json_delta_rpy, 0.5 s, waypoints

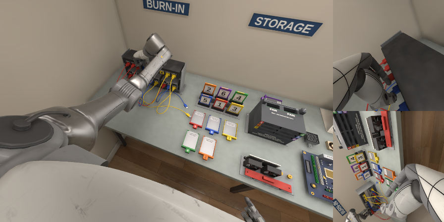R 230 -224 199, 62 71 32, 49 -4 -87, 9, tips 16 33 135, 16 68 135, 7 47 80, -11 44 71. L 756 452 173, 4 5 -100, -3 -100 -5, 11, tips 16 -32 134, 16 -70 135, 7 -49 68, -11 -46 60. Base. Head 22 55. Camera 120 27 747, 53 22 -82, 38 -93 0

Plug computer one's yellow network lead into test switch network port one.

{"right": {"position": {"x": 0.4, "y": 0.1, "z": -0.1}, "thumb": {"thumb_x": -0.2, "thumb_y": -0.3, "thumb_z": -0.6}, "index": {"index_x": -0.1, "index_y": -0.2, "index_z": -0.1}, "middle": {"middle_x": -0.1, "middle_y": 0.1, "middle_z": 0.2}, "ring": {"ring_x": 0.0, "ring_y": 0.1, "ring_z": -0.3}}, "left": {"position": {"x": -33.7, "y": -45.1, "z": 22.8}, "rotation": {"roll": -0.4, "pitch": -0.4, "yaw": -9.9}, "grip": 0.09, "thumb": {"thumb_x": 0.0, "thumb_y": 0.7, "thumb_z": 0.0}, "index": {"index_x": -0.1, "index_y": 0.3, "index_z": 0.1}, "middle": {"middle_x": 0.1, "middle_y": 3.2, "middle_z": 9.7}, "ring": {"ring_x": 0.1, "ring_y": 2.7, "ring_z": 10.1}}, "base": {"forward": 0.1, "left": 0.1, "turn_left": 0.0}}
